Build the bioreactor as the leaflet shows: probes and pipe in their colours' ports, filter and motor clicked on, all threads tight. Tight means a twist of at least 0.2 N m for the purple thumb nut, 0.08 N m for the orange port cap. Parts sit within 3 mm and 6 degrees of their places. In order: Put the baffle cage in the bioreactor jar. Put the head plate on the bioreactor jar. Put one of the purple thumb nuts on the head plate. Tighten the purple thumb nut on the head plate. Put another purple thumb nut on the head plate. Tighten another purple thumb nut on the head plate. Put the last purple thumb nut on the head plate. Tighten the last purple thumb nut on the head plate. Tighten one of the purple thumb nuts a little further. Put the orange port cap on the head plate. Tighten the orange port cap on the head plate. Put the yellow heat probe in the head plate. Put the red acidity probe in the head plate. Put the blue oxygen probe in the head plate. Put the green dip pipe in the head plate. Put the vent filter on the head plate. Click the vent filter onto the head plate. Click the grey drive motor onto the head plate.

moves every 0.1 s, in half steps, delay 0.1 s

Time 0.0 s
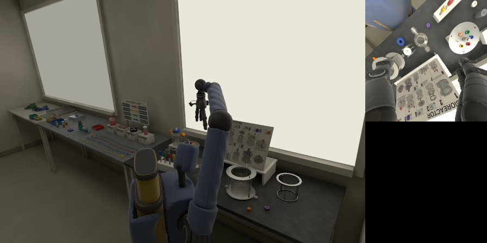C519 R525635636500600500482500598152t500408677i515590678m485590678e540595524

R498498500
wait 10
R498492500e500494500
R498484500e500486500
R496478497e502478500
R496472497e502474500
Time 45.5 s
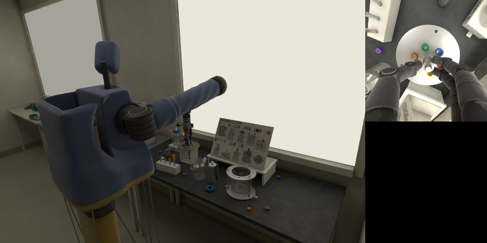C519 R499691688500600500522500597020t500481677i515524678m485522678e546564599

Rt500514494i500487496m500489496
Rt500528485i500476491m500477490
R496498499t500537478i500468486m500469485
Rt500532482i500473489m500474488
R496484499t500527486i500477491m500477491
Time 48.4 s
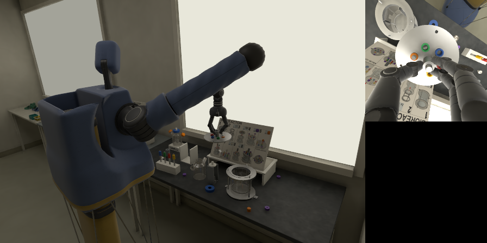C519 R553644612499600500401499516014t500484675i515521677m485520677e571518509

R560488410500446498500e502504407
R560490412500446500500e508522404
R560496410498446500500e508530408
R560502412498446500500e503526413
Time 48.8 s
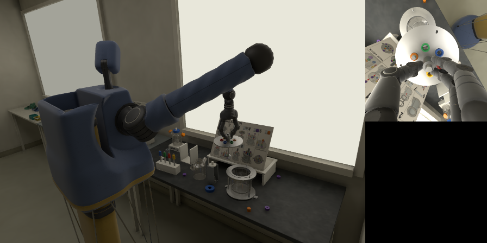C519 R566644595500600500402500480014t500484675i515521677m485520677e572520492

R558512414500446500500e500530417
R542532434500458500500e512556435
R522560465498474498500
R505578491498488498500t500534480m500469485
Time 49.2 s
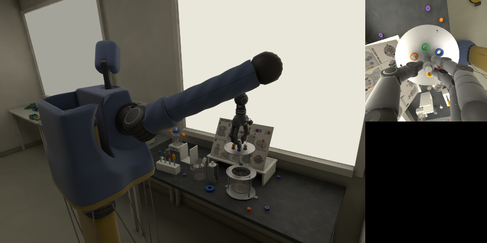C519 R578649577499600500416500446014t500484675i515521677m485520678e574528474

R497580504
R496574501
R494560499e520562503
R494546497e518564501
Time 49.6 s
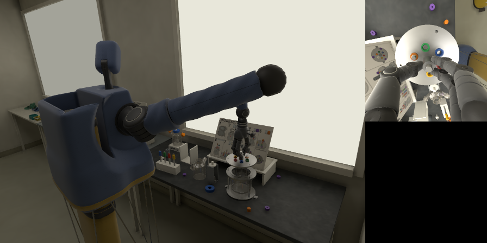C519 R580668576500600499419500441014t500484675i515521677m485519677e578539477

R496532497
R498518502e508534499
R496502501e504522499
Re502510498
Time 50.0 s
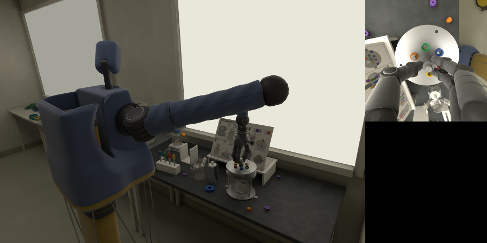C519 R580679576500600500419500442014t500484675i515521677m485519677e581550477

hold
hold
hold
hold
R498492502498498502500
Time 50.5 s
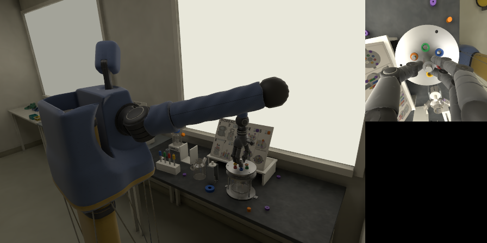C519 R580679576500600500419500442014t500484675i515521677m485519677e581550477

R499494504497496504500
R499498504497496504500
R500498502
R498498500
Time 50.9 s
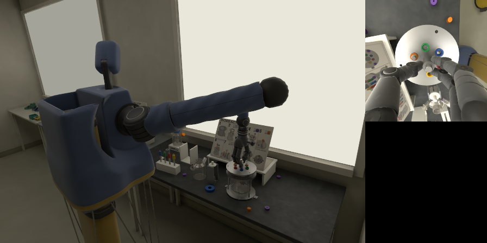C519 R580680576498600498420498440014t500484675i515521677m485519677e582550479

R496496499
R496494499
R498494502
R498494502
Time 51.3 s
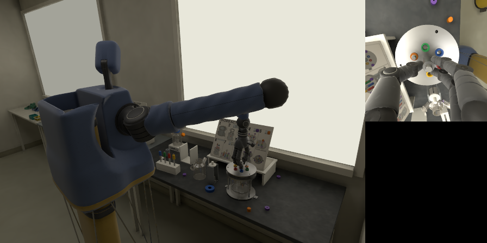C519 R580682576498600498420497440014t500484675i515521677m485519677e582551479

R496496499
R496498499
R496500499
R498500500
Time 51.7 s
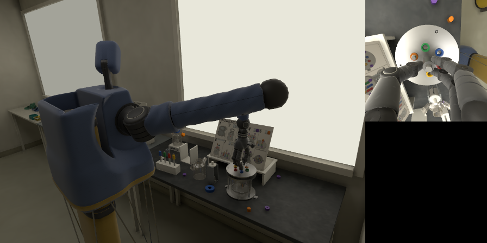C519 R580684576498600498420497440014t500484675i515521677m485519677e582552480

R498498500
R496496499
R496494501
R496492501e502514500
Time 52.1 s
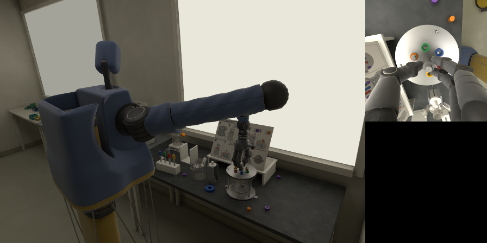C519 R580686576498600498420497440014t500484675i515521677m485519677e583553480

R496492501e503522496
R496494497e503526494
R496496497
R498498500t500534481m500469484
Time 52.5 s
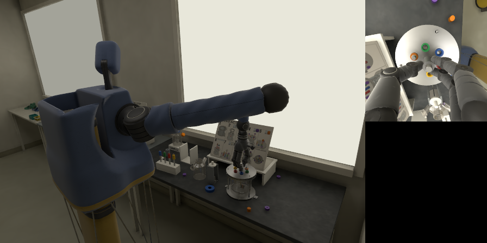C519 R580686577498600498420497440014t500484675i515521677m485519677e583557479

R498500500
R496488499
hold
hold
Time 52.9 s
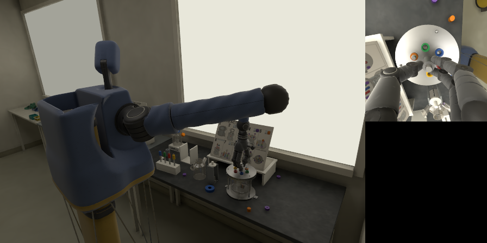C519 R580686576498600498420497440014t500484675i515521677m485519677e583557479

hold
hold
hold
R498498502t500523489i500479492m500479491
Rt500506498i500495498m500495498
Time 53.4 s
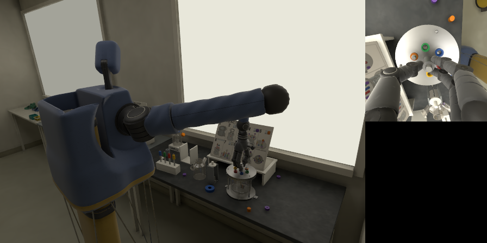C519 R580686576498600498420497440014t500484675i515521677m485519677e583557479

Rt500499500i500501500m500501500
Rt500498500i500502500m500502500
R496498499t500497500i500503500m500503500
Rt500493500i500505500m500504500
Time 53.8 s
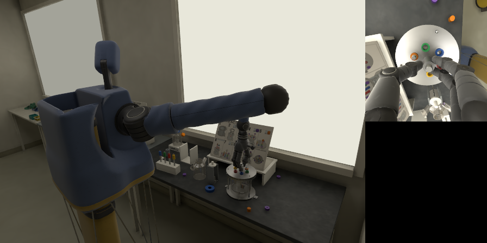C519 R580686576498600498420497440020t500481675i515524678m485523678e583557479

Rt500489501i500507500m500507500
hold
Rt500495501i500501500m500503500
hold
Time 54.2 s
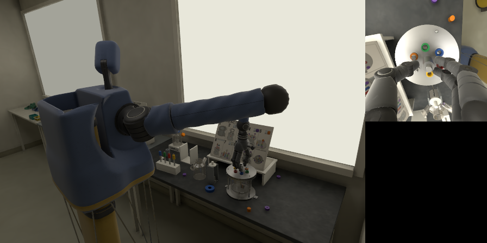C519 R580686576498600498420497440035t500471676i515530678m485528678e583557479

R498490500t500498500
R498472500
R493452503t500499500
R482434509500494500500
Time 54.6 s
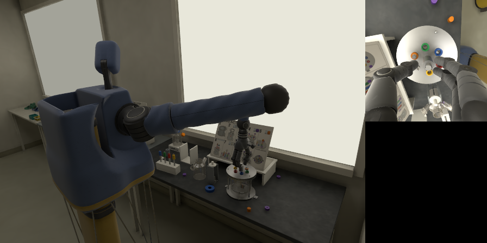C519 R580683576498600498420497440036t500470676i515528678m485529678e583556478

R467428519498488500500e494462511
R440442537500482500500e497462536
R417462552500476500500
R406478559500474500500
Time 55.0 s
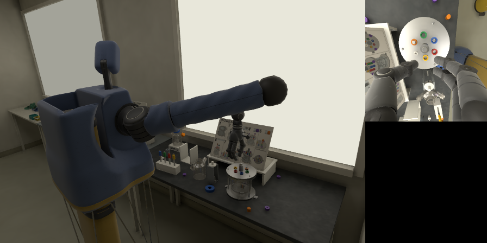C519 R571671582499600498427498432036t500470676i515528678m485529678e582549481

R404488558500474500500
R406494557500476500500e500484581
R404498556500476500500
R404502556502474500500
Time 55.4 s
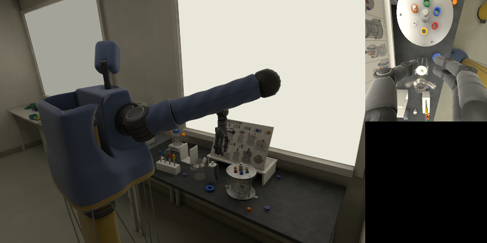C519 R551669594500600498441498419036t500470676i515528678m485529678e582544498

R404508556502474500500e497502585
R406514557502474502500e492504592
R406516557502474502500e488506595
R406522557502474500500e485512599
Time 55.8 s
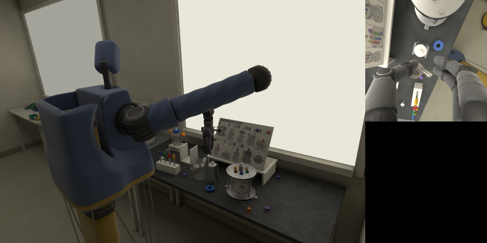C519 R531671606500600498458499409036t500470676i515528678m485529678e580543519

R409526555502476500500e483518599
R409534555502476502500e478526602
R411540553502474500500e477530600
R416548550502474500500e473538597
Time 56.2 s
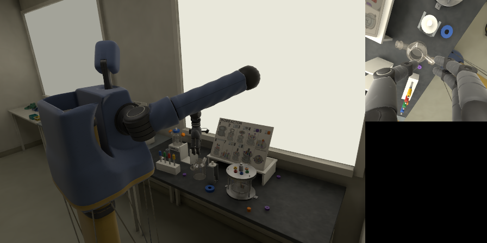C519 R511678618500600499476499403036t500470676i515528678m485529678e576545543

R420554547502476500500e472546593
R427564542502476500500e475554583
R438572535502476500500e474558575
R451578529502476500500e479562561
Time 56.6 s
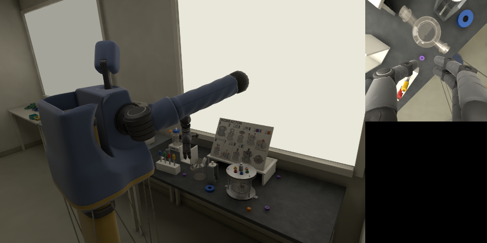C519 R495692628501600499495499400036t500470676i515528678m485529678e568554565

R464572521502480500500e488558541
R476566511502484500500e492554527
R485556506502486500500e495544517
R491540503502490500500
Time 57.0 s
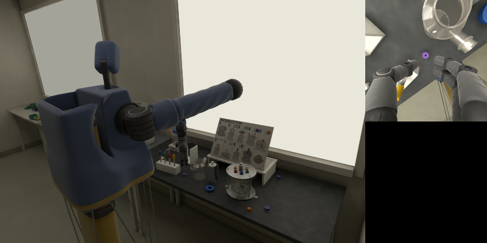C519 R488707632501600500509500400036t500470676i515528678m485529678e564566577

R496528501502492500500
R498514500
R498502500
R496496499500500500500
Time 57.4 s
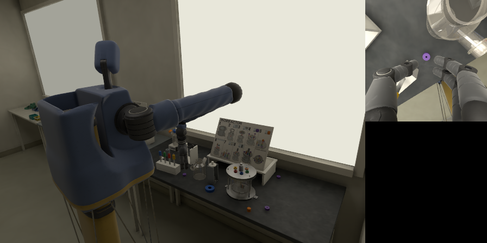C519 R488713632500600501513501401036t500470676i515528678m485529678e563571578

hold
R498502502t500501500
R498518502t500506498i500496499m500495499
R496536501t500502500i500499500m500499500
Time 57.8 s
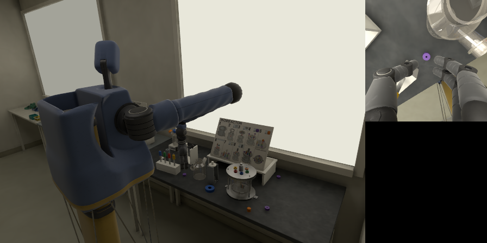C519 R488713632500600501513501401036t500470676i515528678m485529678e563572578

R495550503t500508498i500494499m500494499
R496554501t500498501i500501501m500501501
R496548501
R496536499
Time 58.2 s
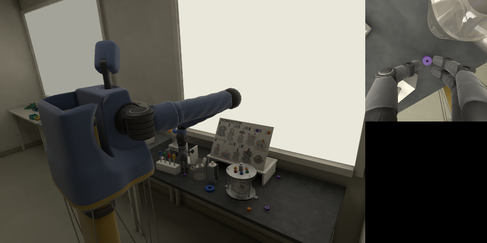C519 R488724633500600500513500401028t500474676i515525678m485525678e563580580

R496526499
R496516499m500501500
R498506500
hold
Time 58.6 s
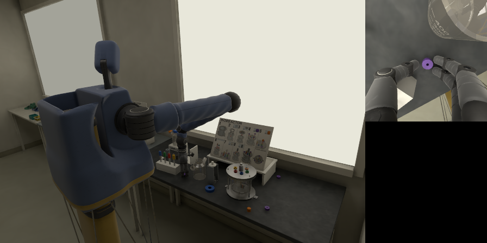C519 R487730633500600500513500401033t500471676i515527678m485527678e562585581

hold
Rt500501500i500498500m500498500
Rt500504500i500495500m500495500
Rm500495500
Rt500504500i500495500m500495500
Rt500504500i500495500m500494500
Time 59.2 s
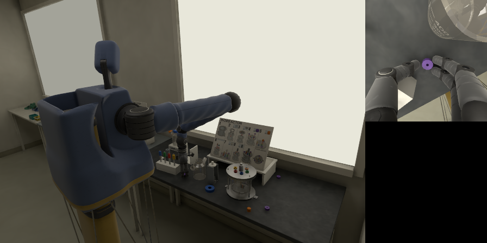C519 R488730633500600501513501401027t500474676i515523678m485524678e562585581

Rt500504500i500495500m500494500
Rt500504500i500495500m500494500
Rt500499500i500498500m500494500
Rt500499500i500500499m500494500
